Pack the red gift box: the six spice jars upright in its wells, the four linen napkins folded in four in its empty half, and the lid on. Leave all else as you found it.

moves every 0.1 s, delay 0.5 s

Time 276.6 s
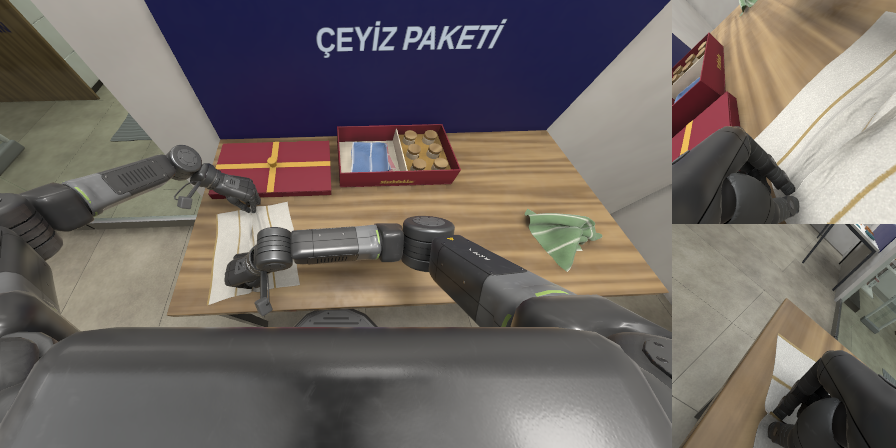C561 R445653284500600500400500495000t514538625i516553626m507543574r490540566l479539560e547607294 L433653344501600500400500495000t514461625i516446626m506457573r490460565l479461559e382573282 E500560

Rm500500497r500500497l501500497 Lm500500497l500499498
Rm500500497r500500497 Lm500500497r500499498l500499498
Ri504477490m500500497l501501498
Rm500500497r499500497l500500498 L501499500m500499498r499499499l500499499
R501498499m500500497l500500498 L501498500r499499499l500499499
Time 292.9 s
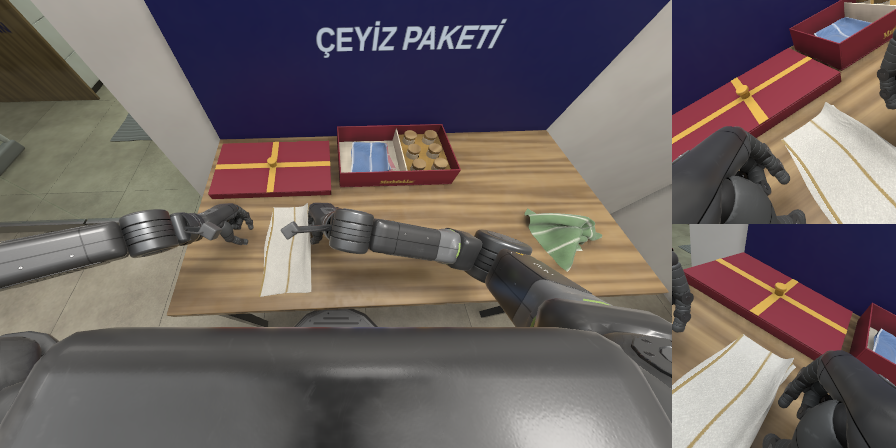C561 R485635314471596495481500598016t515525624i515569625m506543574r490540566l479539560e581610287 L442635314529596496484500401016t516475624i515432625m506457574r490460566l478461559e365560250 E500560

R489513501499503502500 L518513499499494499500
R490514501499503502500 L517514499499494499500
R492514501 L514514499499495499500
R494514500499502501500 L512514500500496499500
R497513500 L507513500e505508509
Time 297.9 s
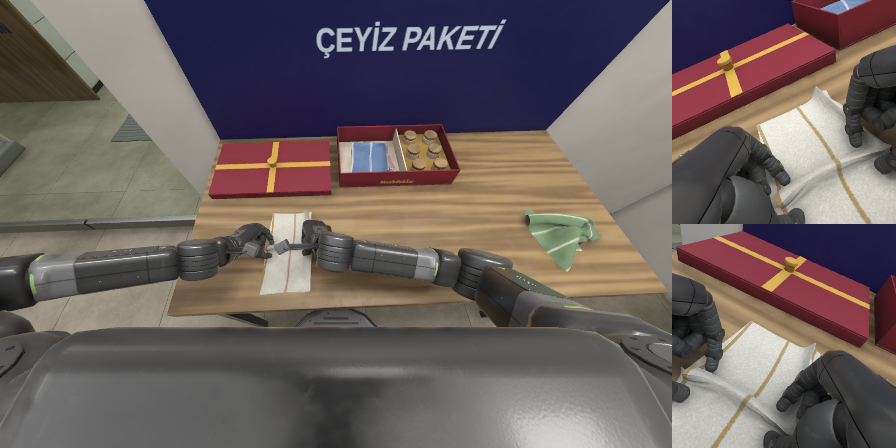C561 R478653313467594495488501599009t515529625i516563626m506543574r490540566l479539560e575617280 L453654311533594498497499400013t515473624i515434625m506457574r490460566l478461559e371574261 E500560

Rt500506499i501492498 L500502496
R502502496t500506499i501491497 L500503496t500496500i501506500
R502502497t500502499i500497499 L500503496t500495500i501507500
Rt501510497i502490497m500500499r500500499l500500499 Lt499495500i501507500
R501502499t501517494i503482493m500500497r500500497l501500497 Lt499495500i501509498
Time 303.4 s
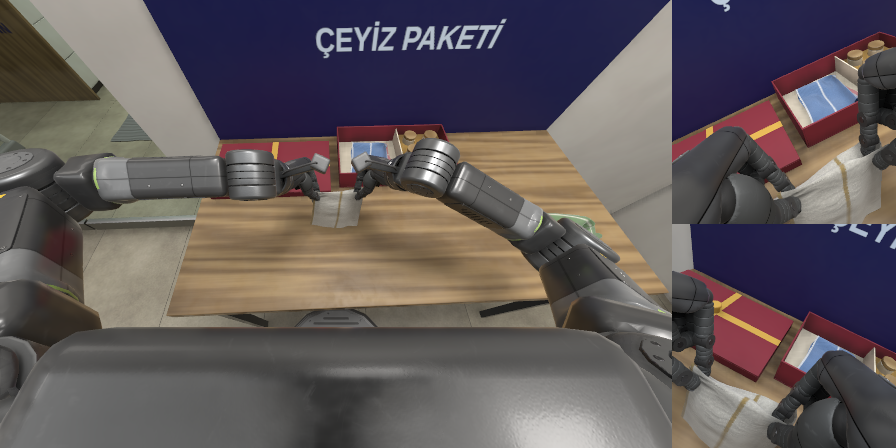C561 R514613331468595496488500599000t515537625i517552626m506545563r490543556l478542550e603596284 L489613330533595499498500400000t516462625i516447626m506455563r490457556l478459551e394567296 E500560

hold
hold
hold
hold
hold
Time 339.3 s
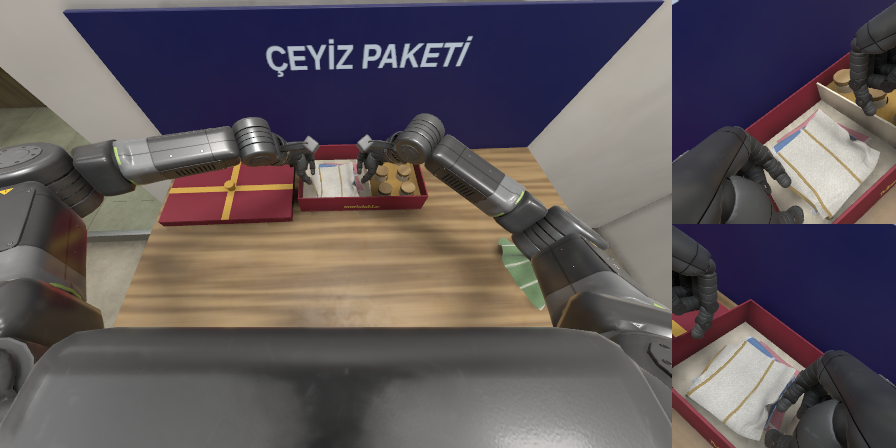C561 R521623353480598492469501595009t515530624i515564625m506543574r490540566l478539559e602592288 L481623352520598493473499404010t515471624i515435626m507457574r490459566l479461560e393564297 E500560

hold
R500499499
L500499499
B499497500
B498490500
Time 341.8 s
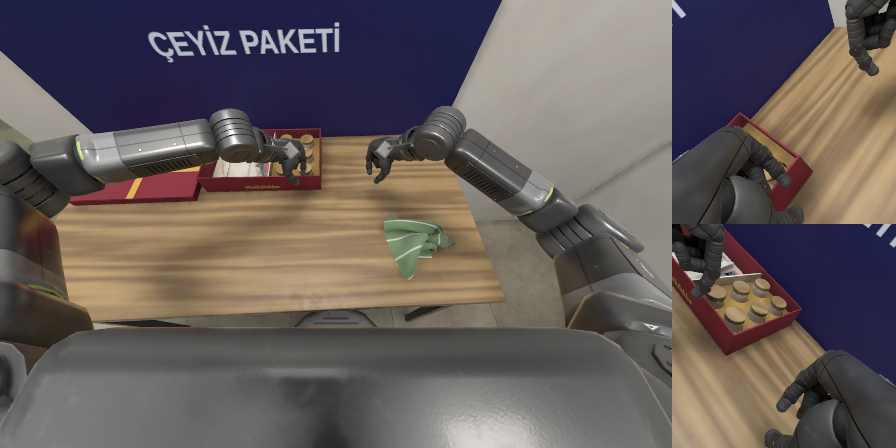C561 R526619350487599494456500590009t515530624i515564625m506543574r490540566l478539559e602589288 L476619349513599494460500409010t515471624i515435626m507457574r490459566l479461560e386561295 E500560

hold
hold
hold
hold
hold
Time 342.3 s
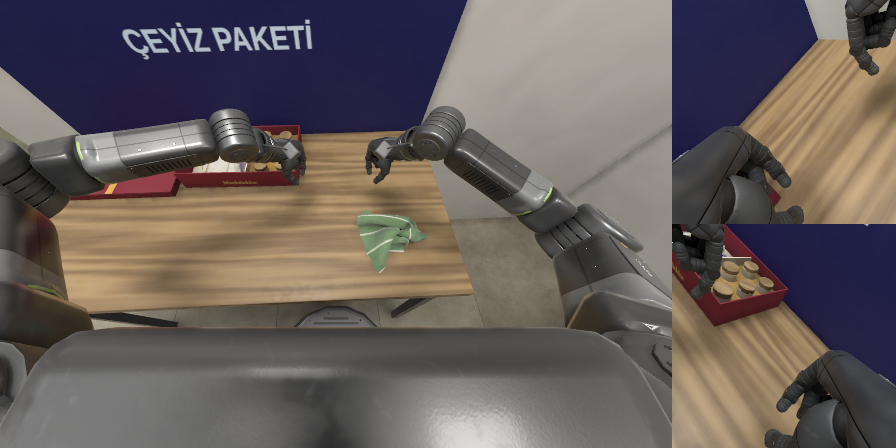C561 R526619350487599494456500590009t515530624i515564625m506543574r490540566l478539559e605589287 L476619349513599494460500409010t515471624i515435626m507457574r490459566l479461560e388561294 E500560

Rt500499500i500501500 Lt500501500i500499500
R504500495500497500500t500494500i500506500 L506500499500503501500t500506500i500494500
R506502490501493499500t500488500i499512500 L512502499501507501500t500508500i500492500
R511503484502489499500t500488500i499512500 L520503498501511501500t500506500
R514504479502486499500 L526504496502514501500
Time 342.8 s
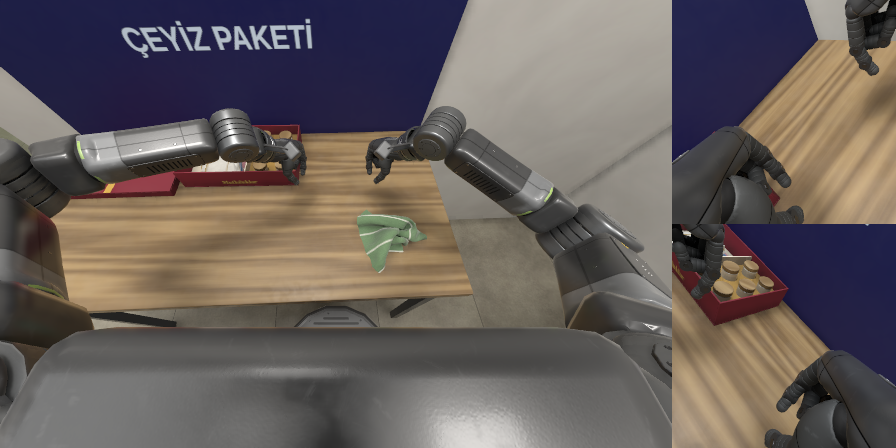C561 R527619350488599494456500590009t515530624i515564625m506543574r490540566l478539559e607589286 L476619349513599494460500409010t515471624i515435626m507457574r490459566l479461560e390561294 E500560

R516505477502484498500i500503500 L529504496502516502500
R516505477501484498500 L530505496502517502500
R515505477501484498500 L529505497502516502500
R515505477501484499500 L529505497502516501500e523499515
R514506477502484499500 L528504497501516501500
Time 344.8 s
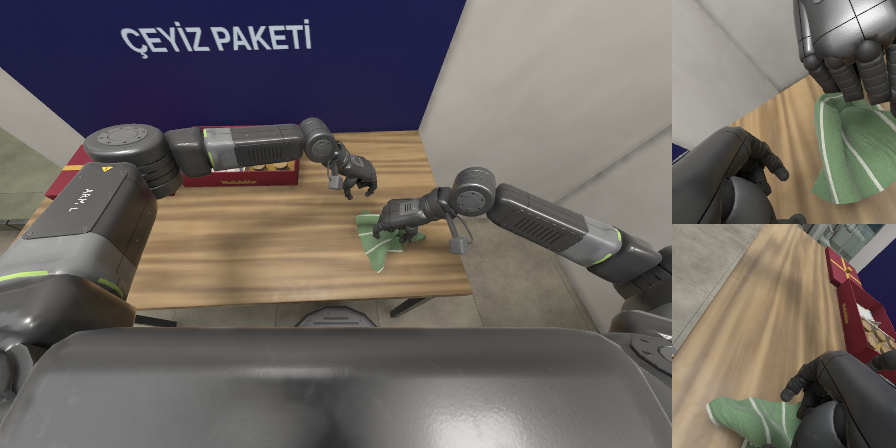C561 R535633308499600499401499516029t515516624i515577626m506543575r490540566l478539559e624585265 L518633343501600499402500481021t515479624i515427626m507457574r490459566l479461560e423569311 E500560

R497515499 L502515499
R498511499 L501511498
R498506499 L500506499
hold
hold
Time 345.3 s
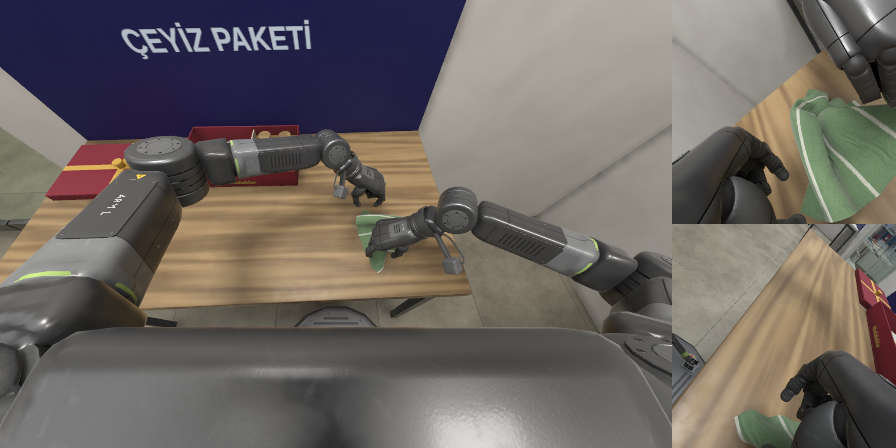C561 R531641301499600500400499502029t515516624i515577626m506543575r490540566l478539559e622589265 L524641341500600500400500499021t515479624i515427626m507457574r490459566l479461560e431574312 E500560

hold
hold
hold
R498498500 L498498499
hold
L498498500
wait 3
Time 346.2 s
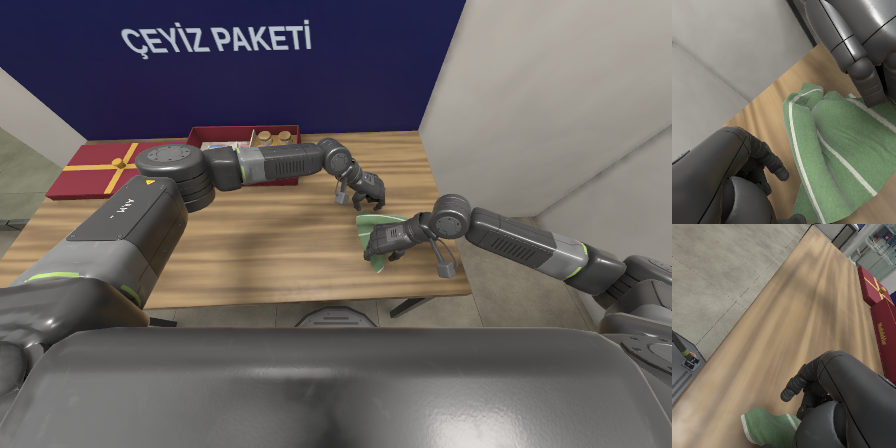C561 R530646300499600500400499502029t515516624i515577626m506543575r490540566l478539559e621591264 L525646341500600500400500498021t515479624i515427626m507457574r490459566l479461560e433578311 E500560

R499502499 L499501499
R499504499 L500504498
R498507499 L500508498
R498509500 L500510498
R498510500 L500510499
R499510500 L500510499
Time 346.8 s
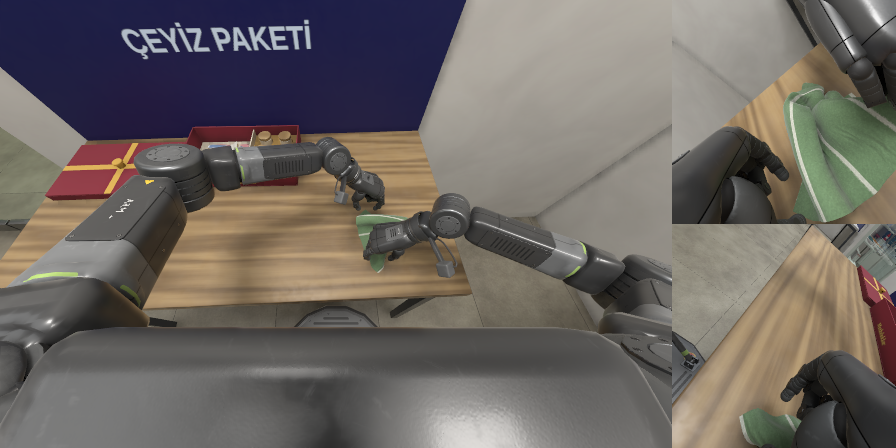C561 R530645301499600500400499502029t515516624i515577626m506543575r490540566l478539559e621591264 L525645341500600500400500498021t515479624i515427626m507457574r490459566l479461560e432578311 E500560

R499508500 L500508498
R499507499 L500506498
R498505499 L499505498
R499505499 L499505498e501500501
R499503500 L499504498
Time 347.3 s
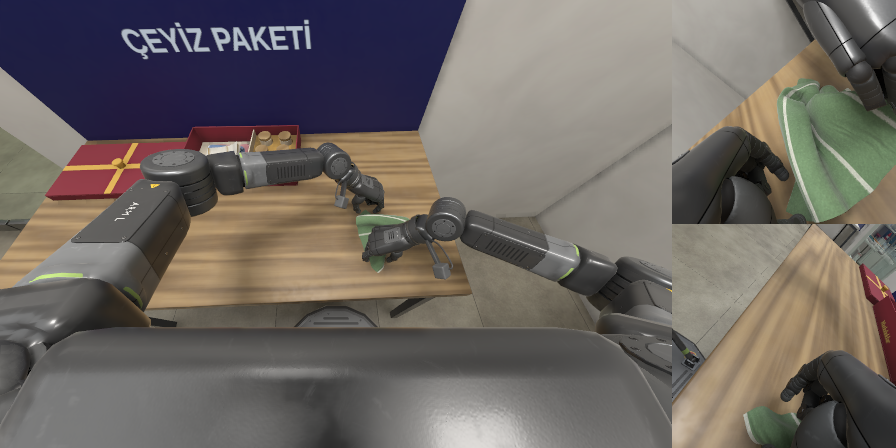C561 R530649301499600500400499502029t515516624i515577626m506543575r490540566l478539559e620593264 L525650341500600500400500498021t515479624i515427626m507457574r490459566l479461560e434580310 E500560

R499502500
L499501498
hold
hold
Li499500500
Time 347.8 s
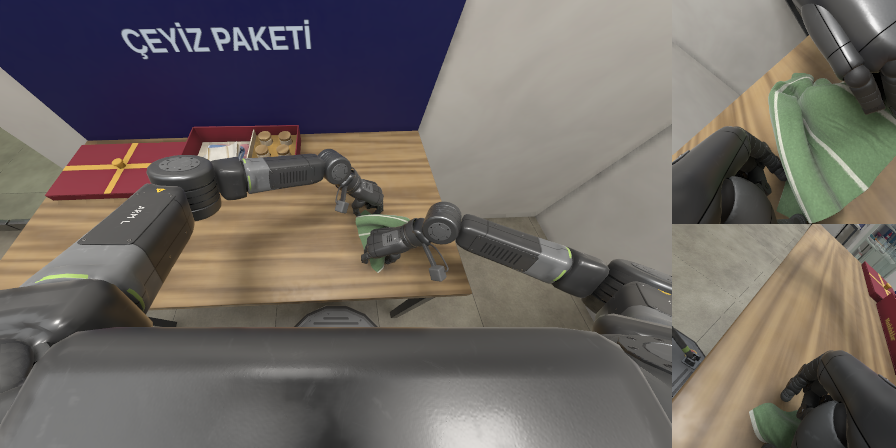C561 R529653301499600500400499502029t515516624i515577626m506543575r490540566l478539559e619594264 L525653340500600500400500498021t515479624i515427626m507457574r490459566l479461560e434582310 E500560

Rt500506500i500495500 L498501499t500495500i500505500
L497501499
Ri500494500 L496501500i500505500
Rt500504500i500494500 L495501500t500496500i500505500
R500501499t500504500i500494500 L495501500i500505500
Rt500504500i500493499 L495501499t500497500i500506500
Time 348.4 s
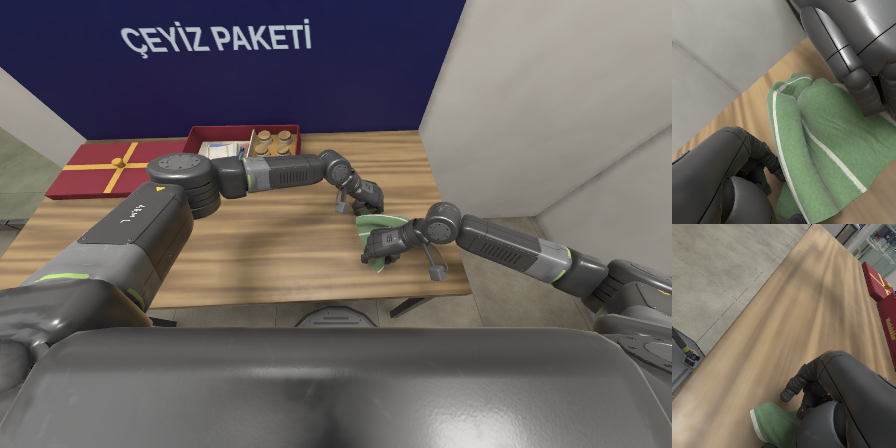C561 R529653301499600500400499502028t515516624i515577626m506543575r490540566l478539559e619594264 L525653340500600501400500498020t515478624i515429625m507457574r490459566l479461560e434582310 E500560

Rt500504500i500492499 L495501499t500497500i501506500
Rt500504500 L495501499t500496500i501506500
Rt500504500i500496500 L495501500i501506500
Rt500504500i500496500 L495501500t500496500i501506500
Rt500505500i500496500 L494501499t500496500i501506500
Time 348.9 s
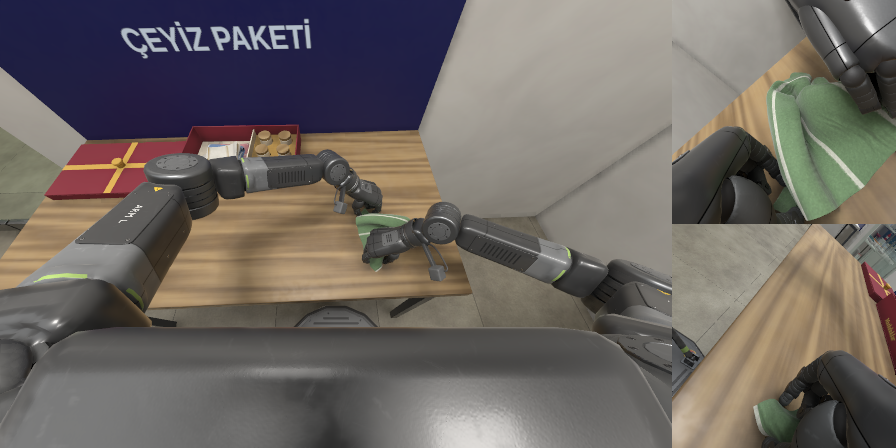C561 R529653301499600500400499502020t515522624i515572626m506543574r490540566l478539559e619594264 L524653340500600501400500498011t515472624i515434626m507457574r490459566l479461560e434582310 E500560

Rt500506500i500496500 L494501499t500496500i501507499
Rt500507499i500496500 L495501499t500496500i501507499
Rt500508499i500496500 L496501500t500496500
Ri500495500 L496500500t499496500i500504499
R499500499t500505500i500495500 Lt500495500i501505499
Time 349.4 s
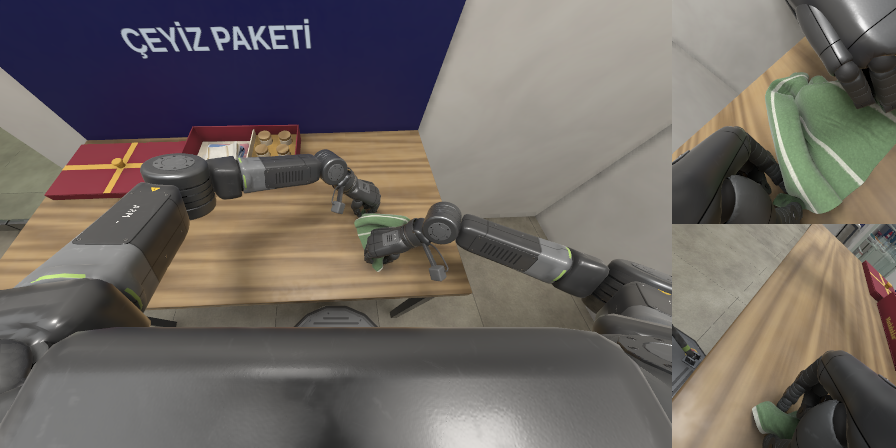C561 R530653301500600500400500502013t515525625i515563625m506543574r490540566l478539559e619594264 L523653340500600501400500498002t515467624i516443626m507457574r490459566l479461560e432581310 E500560

Rt500504500i501495500 Lt500495500
Rt500504500i501494499 Lt500493500
Rt500505500i501494499 L499501499t501491497i501508497m500500499
Rt500504500i501495499 Lt502482494i502515494m500500497r500500497l501500497
Rt500505500i500496499 Lt503475490i503521490
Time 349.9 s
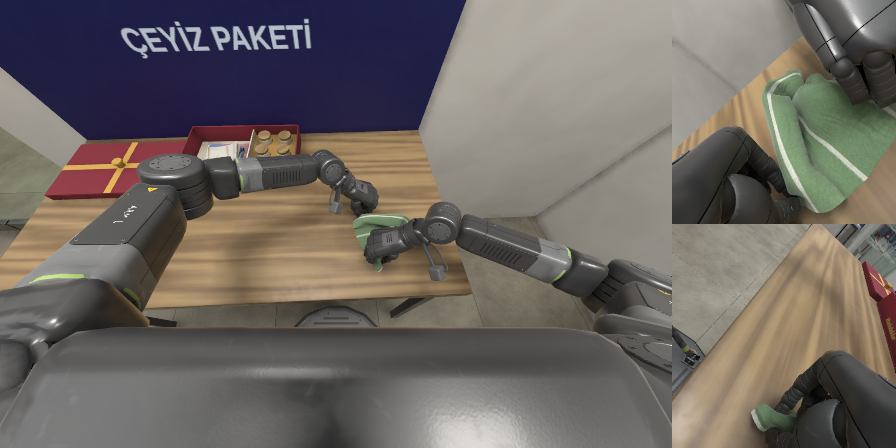C561 R529653301499600500400499502002t515533624i516557626m506543574r490540566l478539559e619594264 L521653340500600501400500498000t515462625i517448626m507457574r490459566l479461560e431581310 E500560

Rt500506500i500495499 Lm500500497r500500497
Rt500507500 Lm500500497r500500497l501500497
Rt500509499 Lm500500497
Rt501508497i501495498 Li503518491m500500497r500500497
Rt501516494i502486495m500500498r500500498l501501498 Lm500500497r500500497l500500498
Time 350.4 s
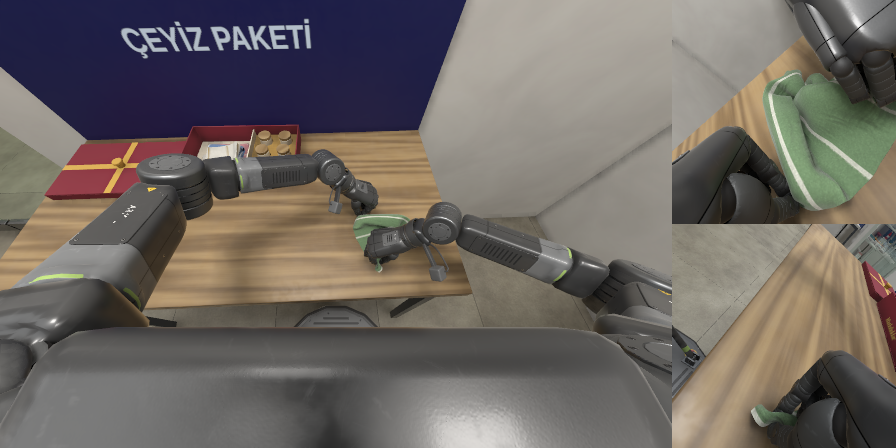C561 R530653301499600500400499502000t515537625i517552626m506543574r490540566l478539559e619594264 L521653340500600501400500498000t513461625i518453624m507457572r490459564l479461558e431581310 E500560

Rt502523490i504479491m500500497r500500497 Lm500500497l500500498
Rt502527490i504478490m500500497l501500497 Lm500500497r500499497l500499498
Rm500500497r500500497l500500498 Lm500500497
Rm500500497r500500497l500500498 Lm500499498
Rm500500497l500500498 L498499501t506481493i502512494m500499500r500500501
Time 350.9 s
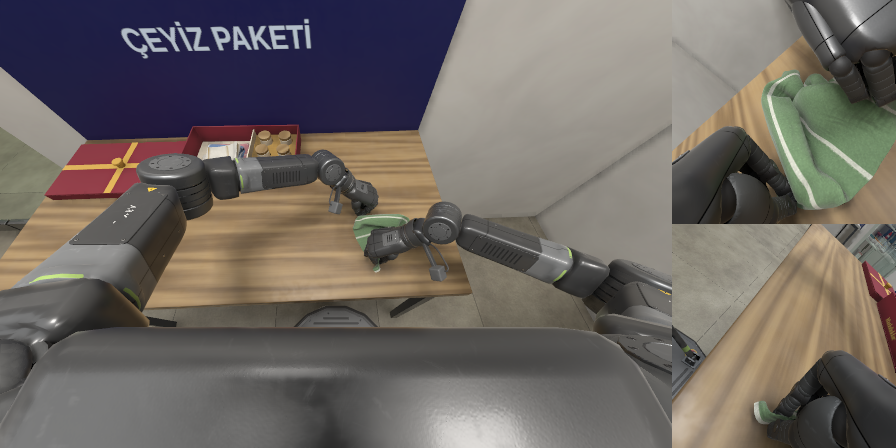C561 R530653301499600500400499502000t515538626i517551626m506543574r490540566l478539559e619594264 L521653340500600501400500498000t511460625i518455624m507457568r490460560l480461555e431581310 E500560

Rm500500497r500500497l501501498 L498498502t505497497i499493501m500500505r499500503l500501503
Rt502525490m500500497l500501498 L499495503t504513500i498481502m500499508r500501507
Rm500500497r500501497l500501498 L499492504t503517500i497479501m500499507l500501506
Rm500500497l500500498 L499489505t501514500i498483500m500500506r500500504
Rr499501498l500501498 L499488506i499492500r500500502
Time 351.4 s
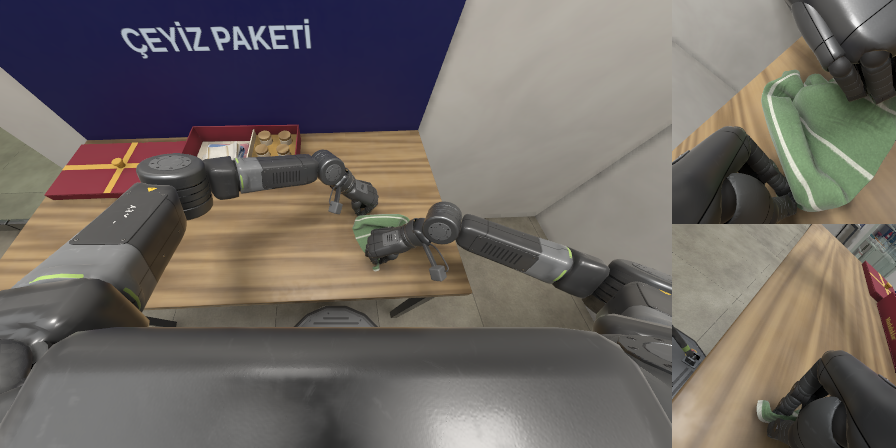C561 R530653301500600500400500502000t515539626i517552626m506543569r491540561l479540556e619594264 L521653340500600500400500498000t511460625i518454624m507456563r490459557l479460552e431581310 E500560

Rm500501498 L499485508t500502500m500501501r500500502
Rr499501499 L498483511m500500501l500500501
Rm500501499 L497482513
Rm500501499r500502499 L497482513
L498484511
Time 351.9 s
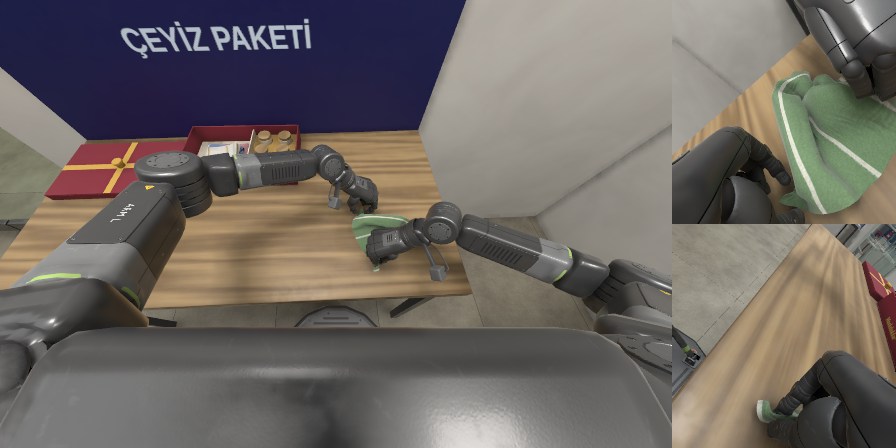C561 R530653301500600500400500502000t515539626i517552626m506543565r491541558l479541552e619594264 L521650342500600501400500498016t515475624i515432625m507456573r490460564l479461558e431580310 E500560

L499487508
L499492505
hold
hold
L499499499
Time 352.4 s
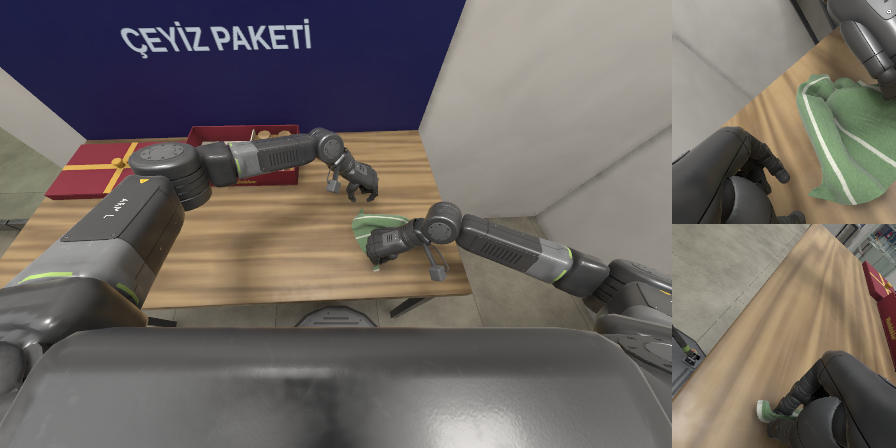C561 R530653301500600500400500502000t515539626i517552626m506545563r490543556l478542551e619594264 L520642348500600501400500498018t515476624i515430626m507456575r490460566l478461560e431577311 E500560

hold
L499500498
L499503496
L500506494e500500500
L500510491
L501513489
L500516487
L501514488
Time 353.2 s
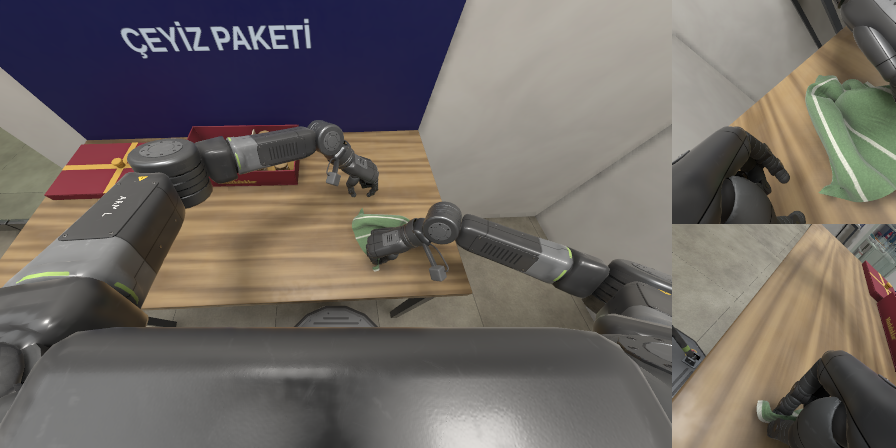C561 R530653301500600500400500502000t515539626i517552626m506545562r490543556l478542551e619594264 L520640349500600501400500498018t515476624i515430626m507456575r490460566l478461560e432576312 E500560

L500512490
L500510492
L499508495
L499507496
L499506497
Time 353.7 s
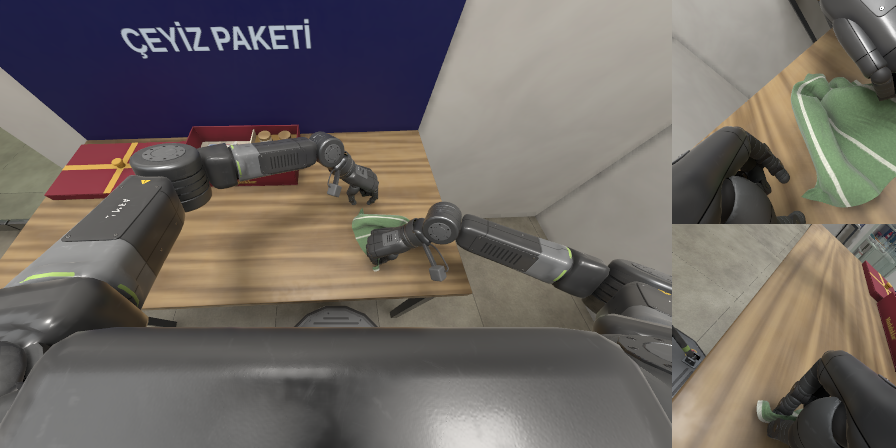C561 R530653301500600500400500502000t515539626i517552626m506545562r490543556l478542551e619594264 L521646345500600500400500498018t515476624i515430626m507456575r490460566l478461560e431578311 E500560

L499506497
L500504498
L500503498
hold
hold
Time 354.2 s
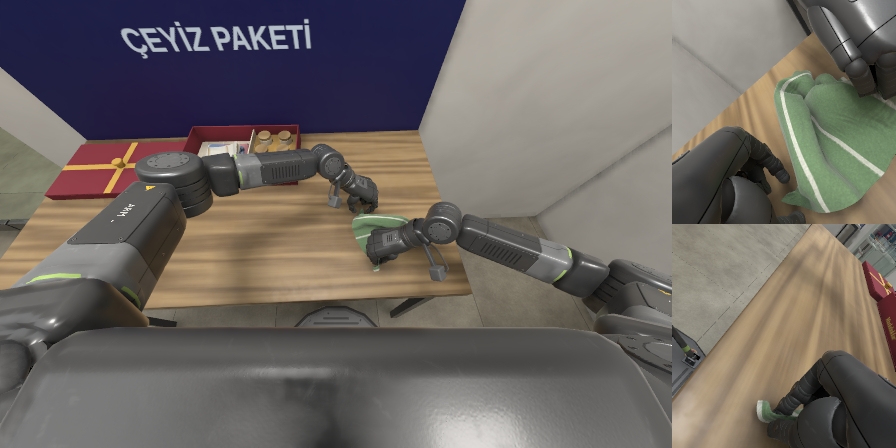C561 R530653301500600500400500502000t515539626i517552626m506545562r490543556l478542551e619594264 L521651342500600501400500498018t515476624i515430626m507456575r490460566l478461560e431581310 E500560

hold
Li500501500
Lt500495500i500505500
Li500506500
Lt500495500i500506500
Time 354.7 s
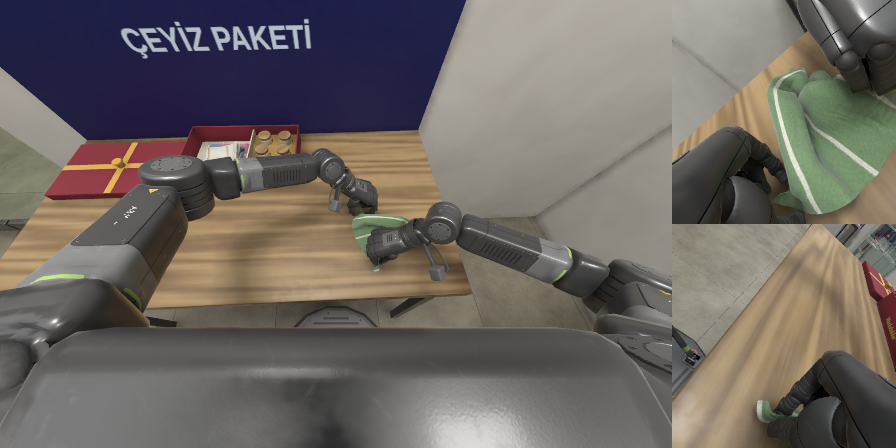C561 R530653301500600500400500502000t515539626i517552626m506545562r490543556l478542551e619594264 L521653341500600501400500498018t515476624i515430626m507456575r490460566l478461560e431582309 E500560

L498500500t500495500i500507500
Lt500496500i501507500
Lt500495500i501508500
Lt500495500i501508499
Lt500495500i501508499
Lt500495500i501507499
Lt500495500i501506499
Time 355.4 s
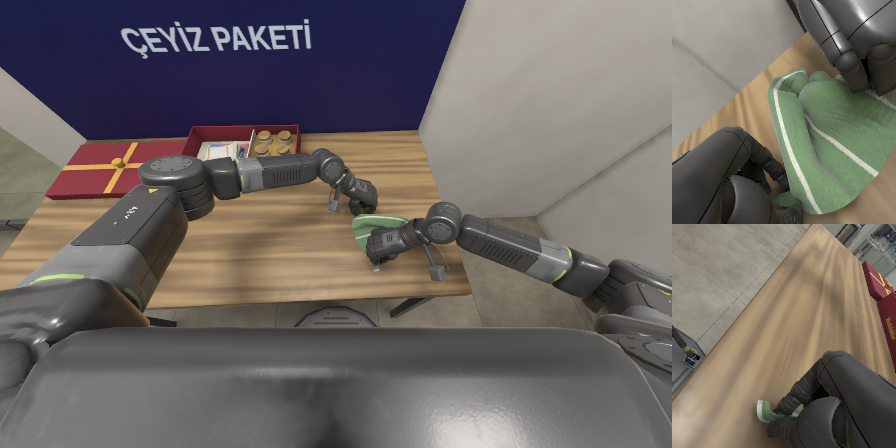C561 R530653301500600500400500502000t515539626i517552626m506545562r490543556l478542551e619594264 L521653341500600501400500499008t515469625i515437626m507456575r490460566l478461560e431582309 E500560

Lt500495500i501505499
Lt500494500i501505499
Lt500492499i501506498
Lt500493499i501505499
Lt501488496i502511496m500501498r500500499l500499499
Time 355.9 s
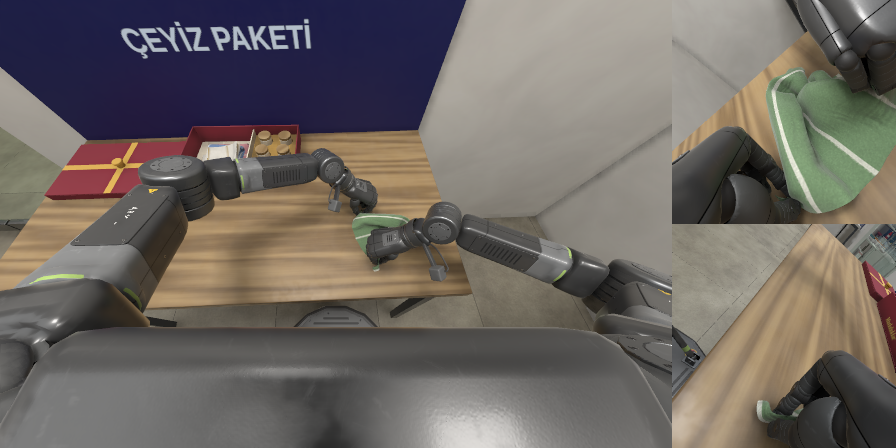C561 R530653301500600500400500502000t515539626i517552626m506545562r490543556l478542551e619594264 L521653341500600501400500498000t515462625i516447626m507456575r490460566l478461560e431582309 E500560

Lt502481493i503519493m500500497r500500497l501500497
Lt503477490i504524490m500500497l501499497
Lt502477490m500500497r500500497
Lm500500497r500500497l501500498
Lt502475490i504522490m500500497l500500498
Lm500500497r500500497l500500498
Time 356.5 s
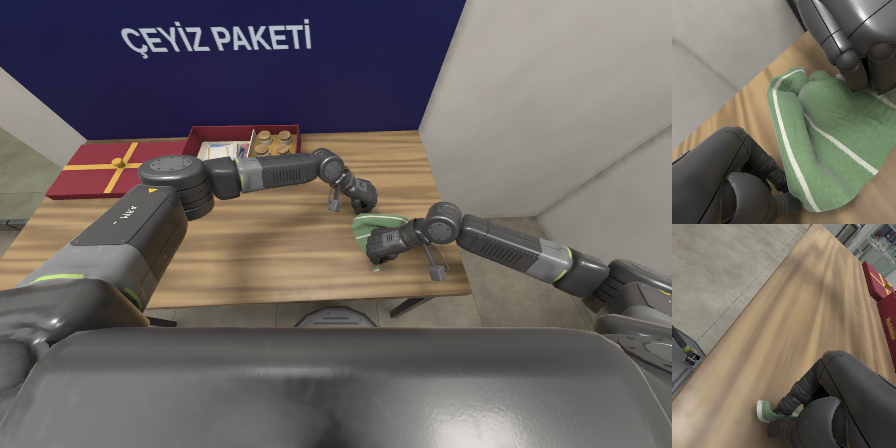C561 R530653301500600500400500502000t515539626i517552626m506545562r490543556l478542551e619594264 L521653341500600501400500498000t515460626i517447626m507456574r490460565l478461559e431582309 E500560

Lt503475490m500500497l500500498
Lm500500497r499500497l500499498
Lm500500497l500499498
Lm500500497r500499498l500499498
Lm500499498
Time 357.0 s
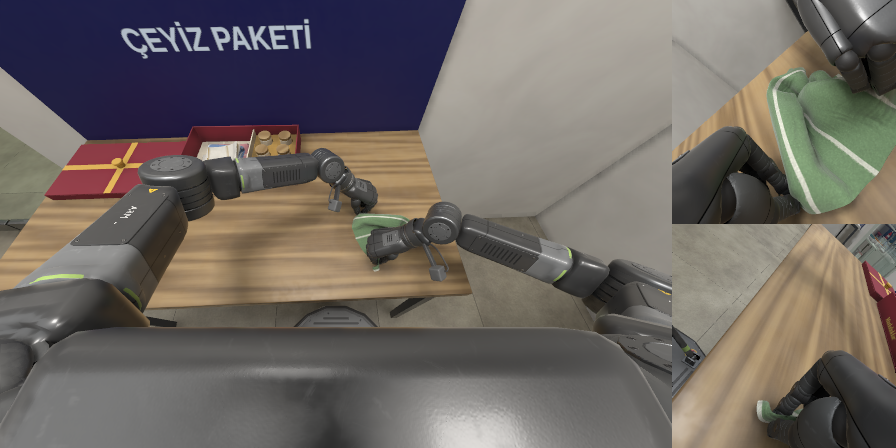C561 R530653301500600500400500502000t515539626i517552626m506545562r490543556l478542551e619594264 L521653341500600501400500498000t515461626i517449626m507456569r491460561l479460555e431582309 E500560

Lm500499498r500499499l500499499
Lr499499499
hold
Lr500498499
hold
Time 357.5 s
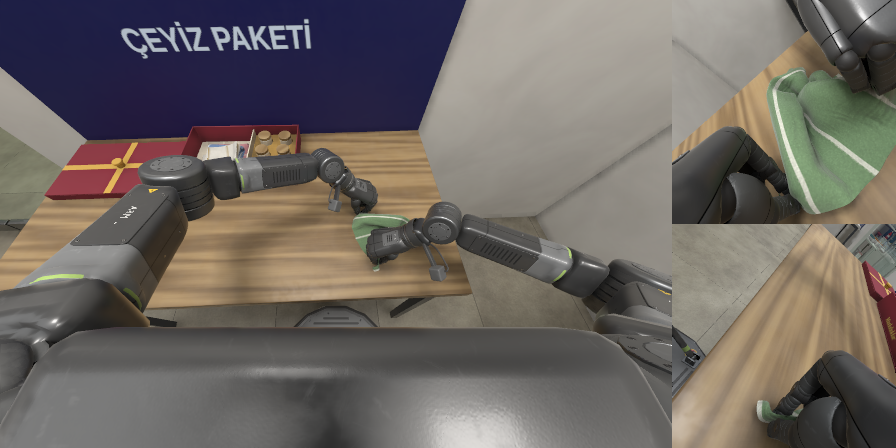C561 R530653301500600500400500502000t515539626i517552626m506545562r490543556l478542551e619594264 L521653341500600501400500498000t515461626i517448626m507456564r490460558l478459552e431582309 E500560

hold
R498499499 L499499500
R497497499 L499497501
R496494499 L498494503
R496492498 L498491504
R496491497 L497490504
R496490497 L497490503
R496490498 L497490503
R496491498 L498490504e500492503
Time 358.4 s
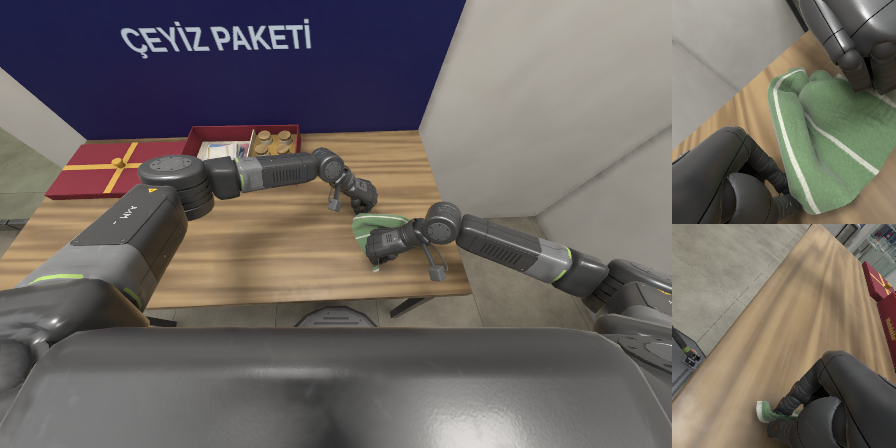C561 R529653301499600500400499502000t515539626i517552626m506545562r490543556l478542551e619594264 L521653341499600500400499498000t515461626i517449626m507455562r490457556l478458551e431582309 E500560

R496491497 L498490504
R496490497 L498490504
R496490498 L497490503
R495491498 L497490504
R496493498 L497492503
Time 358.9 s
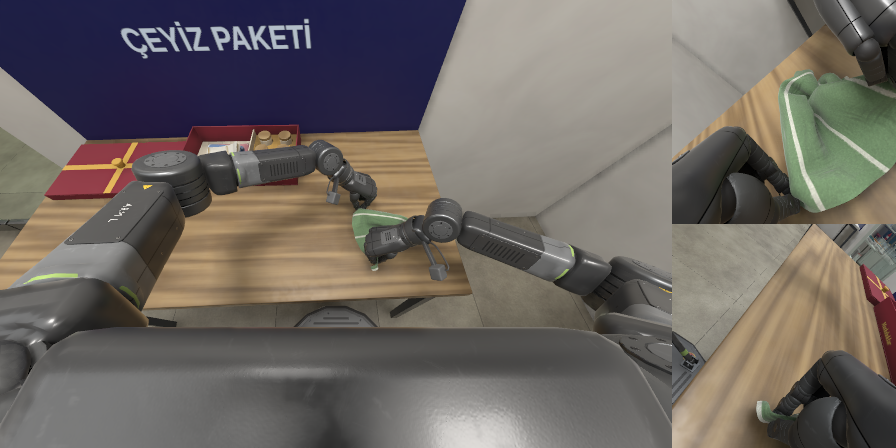C561 R528649300499600500400499502000t515539626i517552626m506545562r490543556l478542551e619594265 L520649344500600500400500498000t515461626i517449626m507455562r490457556l478458551e430580310 E500560

R497494498 L498494502
hold
hold
hold
R495495499e498498505 L497495500
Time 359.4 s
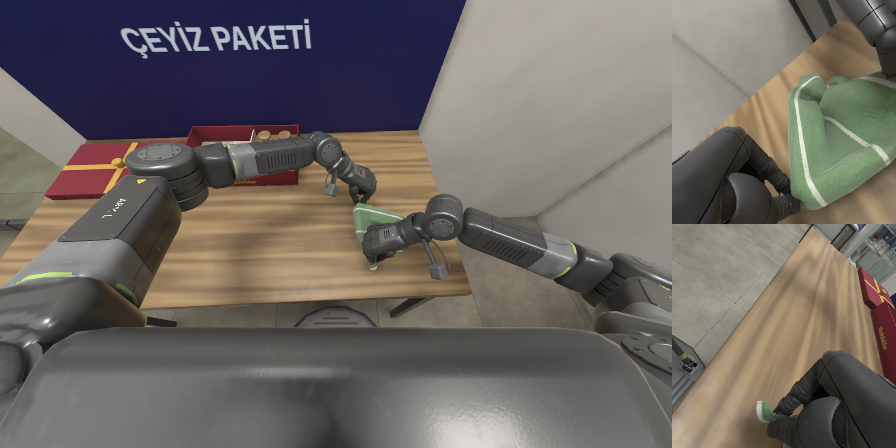C561 R526644299499600500400499502000t515539626i517552626m506545562r490543556l478542551e619593266 L519644346500600501400500498000t515461626i517449626m507455562r490457556l478458551e430577311 E500560

R492491498 L495490500
R487485498500499499500 L492484501
R484481498 L490481501
R482478499500498500500 L488479502
R482479499 L488479502
R482479498 L488479502
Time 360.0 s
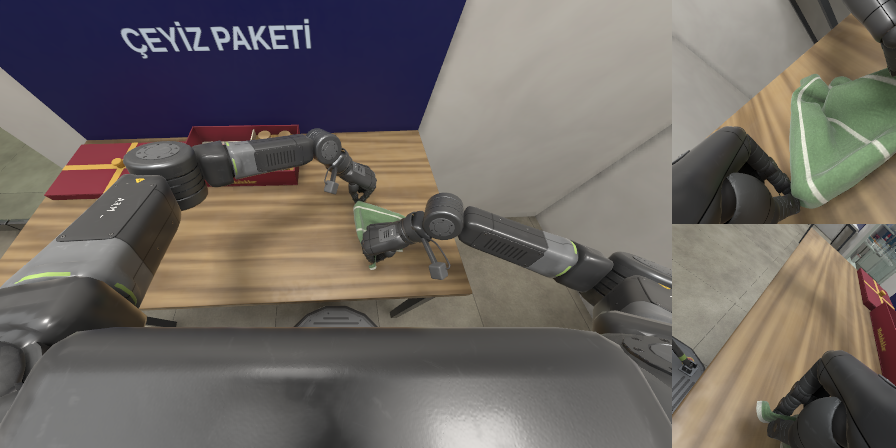C561 R525643299499600500400499502000t515539626i517552626m506545562r490543556l478542551e618593267 L519643346500600500400500498000t515461626i517449626m507455562r490457556l478458551e430576311 E500560

R482479498500499500500 L488480502
R481479498 L487479501e489487500
R480478498500499500500 L484478501e486486499
R477476498 L480476501e483486497
R475475498 L477475500499500500500
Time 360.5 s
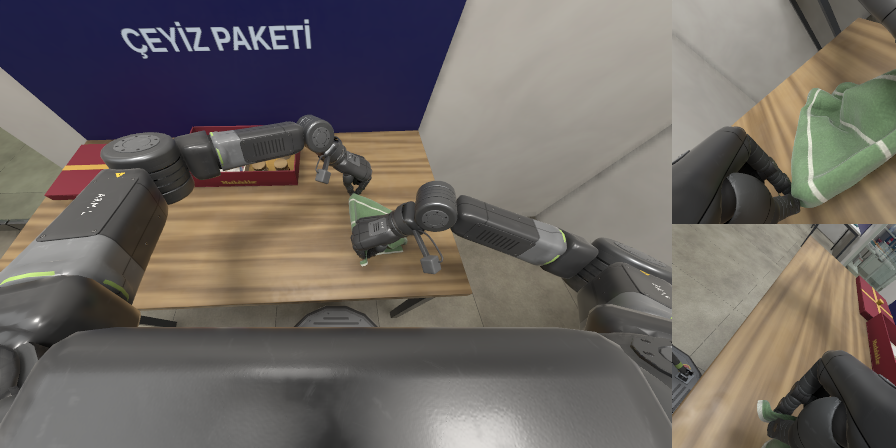C561 R518635299500600500400500500000t515539626i517552626m506545562r490543556l478542551e614594274 L514634348500600501400500498000t515461626i517449626m507455562r490457556l478458551e425572311 E500560

R474474498 L475473500
R474475497 L474474500
R474474497 L474474500
R474474497 L475474499
R474474498 L474474499
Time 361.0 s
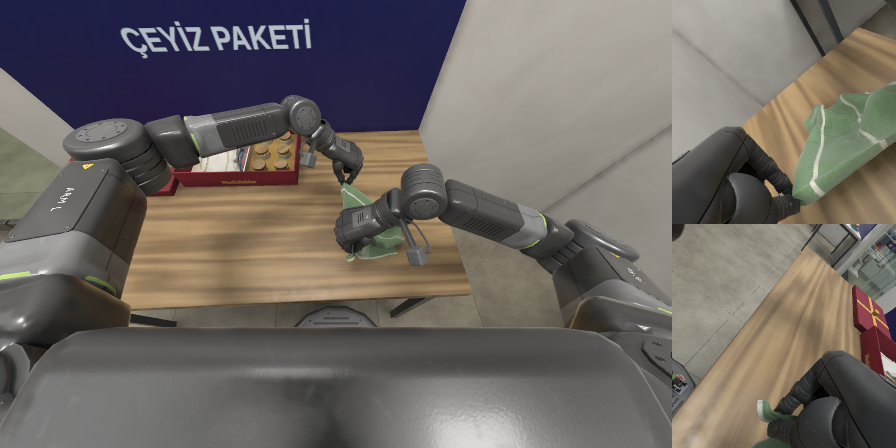C561 R507623298500600500400500499000t515539626i517552626m506545562r490543556l478542551e603594286 L506623349500600501400500498000t515461626i517449626m507455562r490457556l478458551e416565310 E500560

R474476498 L473475499
R473477498 L472476500e481487490
R471477497 L472478500
R470479497 L471479499
R470481497 L470480499
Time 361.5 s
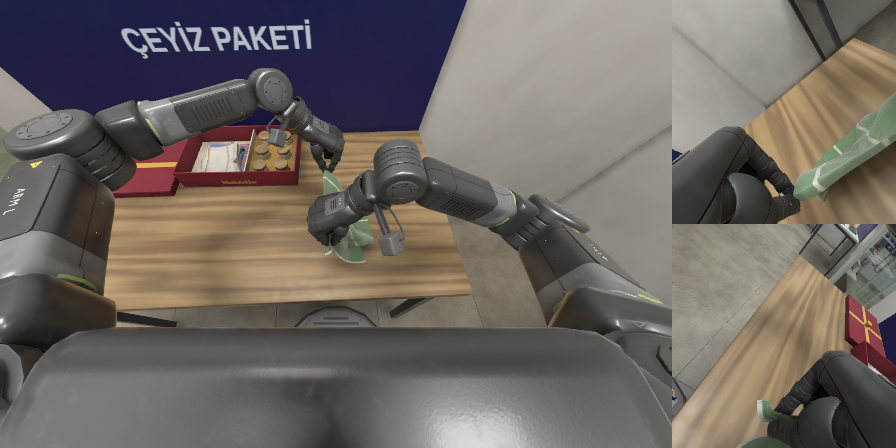C561 R496611297500600500400500499000t515539626i517552626m506545562r490543556l478542551e592592296 L495611349500600500400500498000t515461626i517449626m507455562r490457556l478458551e408560307 E500560

R470483498 L469482499
R469483498 L470483499
R469483498 L469484499
R469483498 L469484498e484492486
R470483498 L469483498
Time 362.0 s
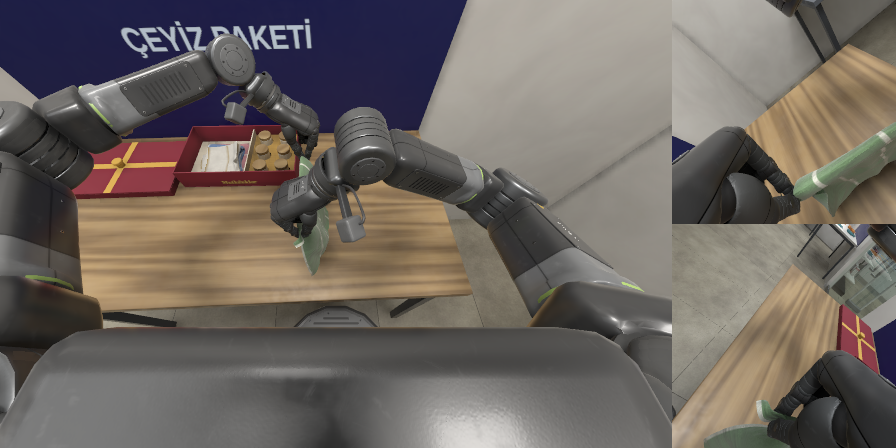C561 R480599297500600500400500499000t515539626i517552626m506545562r490543556l478542551e571585307 L479599349500600500400500498000t515461626i517449626m507455562r490457556l478458551e397554300 E500560

R470484498e471478506 L470483499
R469483498e476466508 L470483499
R470484498e479459508 L470484499
R476486498e483464505 L475486499
R483490498e489471503 L482490499
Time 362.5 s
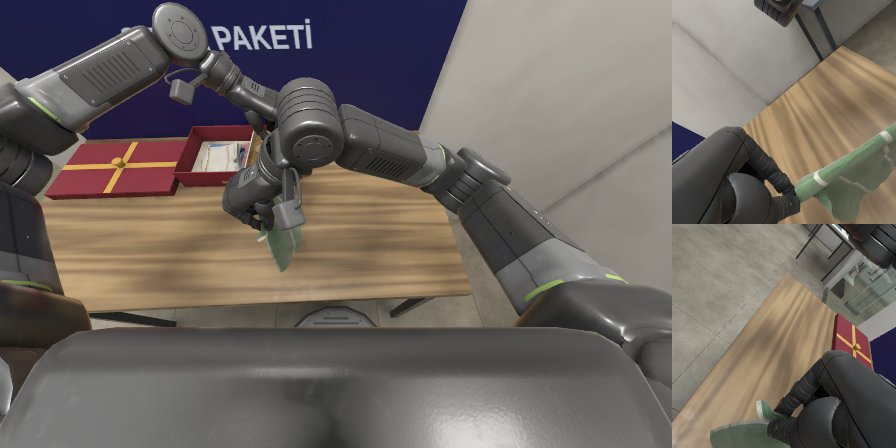C561 R464591296500600500400500499000t515539626i517552626m506545562r490543556l478542551e554578311 L463591349500600500400500498000t515461626i517449626m507455562r490457556l478458551e389551293 E500560

R491493498e493483501 L492493499
Re497494500
L502499499
hold
hold
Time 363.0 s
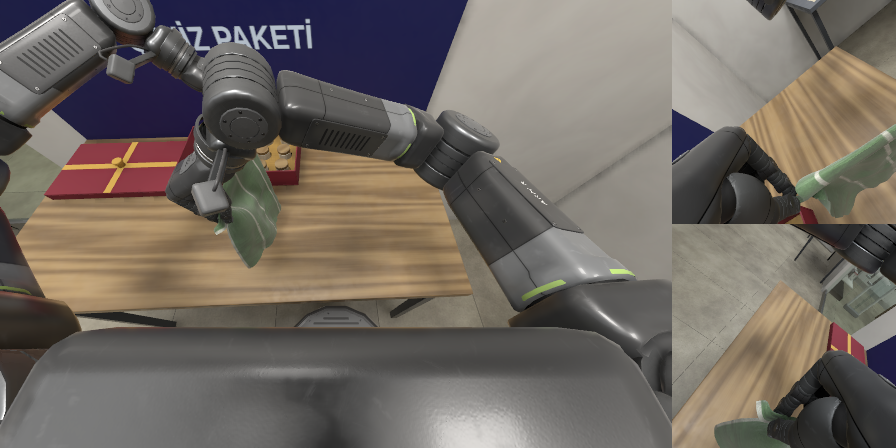C561 R451585296500600500400500498000t515539626i517552626m506545562r490543556l478542551e546564314 L450585349500600500400500498000t515461626i517449626m507455562r490457556l478458551e385549289 E500560

R501499499
hold
R503499499 L502499499
L503499499
hold
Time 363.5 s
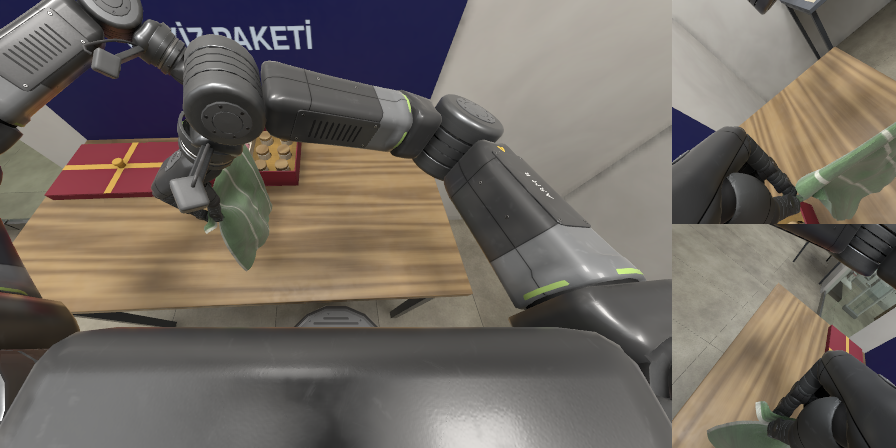C561 R448584296500600500400500499000t515539626i517552626m506545562r490543556l478542551e545560314 L447584349500600500400500498000t515461626i517449626m507455562r490457556l478458551e384549288 E500560

hold
hold
hold
hold
hold
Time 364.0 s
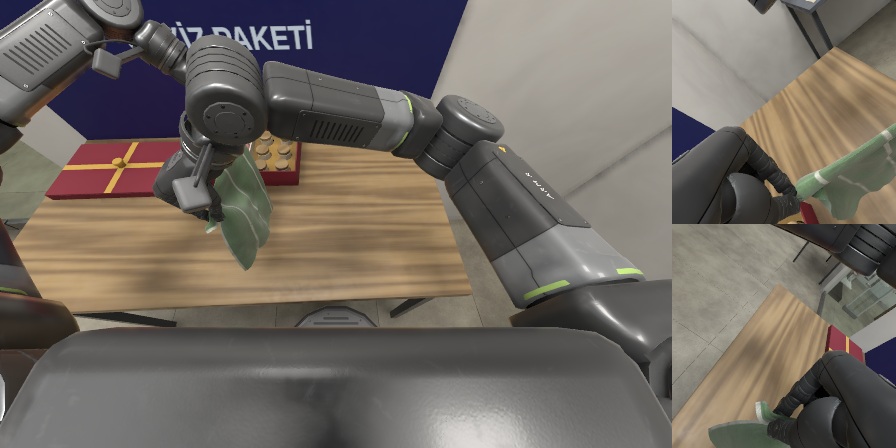C561 R449584296500600500400500499000t515539626i517552626m506545562r490543556l478542551e545560314 L448584349500600500400500498000t515461626i517449626m507455562r490457556l478458551e384549288 E500560

hold
hold
hold
hold
hold
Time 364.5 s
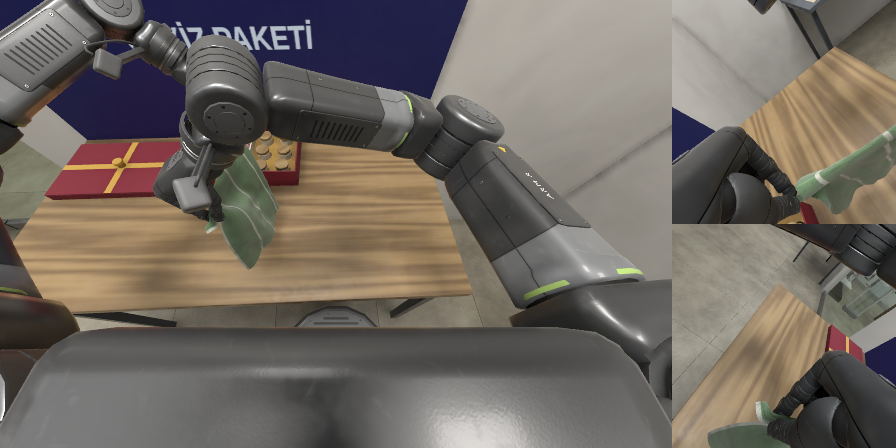C561 R449584296500600500400500499000t515539626i517552626m506545562r490543556l478542551e545560314 L448584349500600500400500498000t515461626i517449626m507455562r490457556l478458551e384549288 E500560

hold
hold
hold
hold
hold
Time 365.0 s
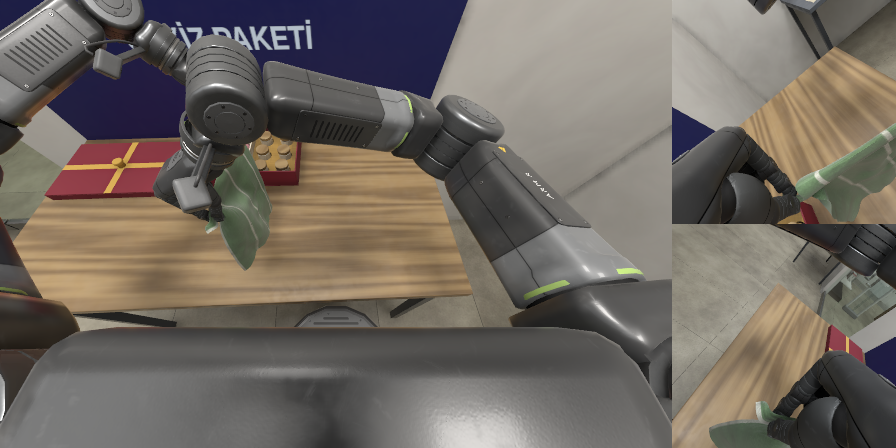C561 R449584296500600500400500499000t515539626i517552626m506545562r490543556l478542551e545560314 L448584349500600500400500498000t515461626i517449626m507455562r490457556l478458551e384549288 E500560

hold
hold
hold
hold
hold
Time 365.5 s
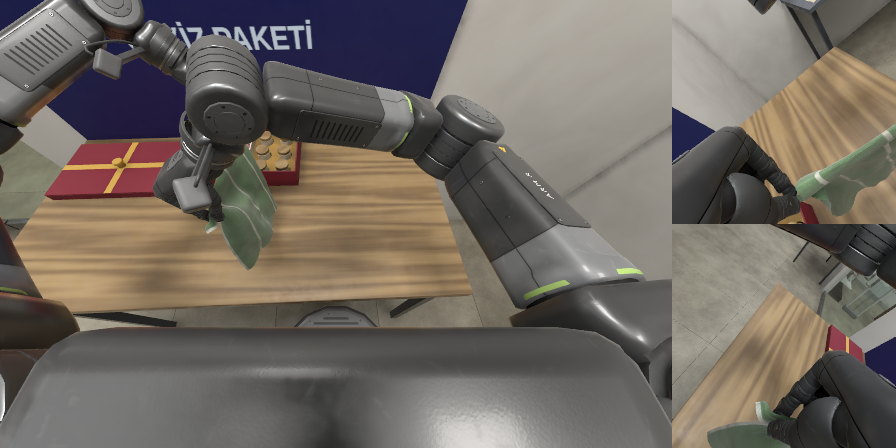C561 R449584296500600500400500499000t515539626i517552626m506545562r490543556l478542551e545560314 L448584349500600500400500498000t515461626i517449626m507455562r490457556l478458551e384549288 E500560

hold
hold
hold
hold
hold
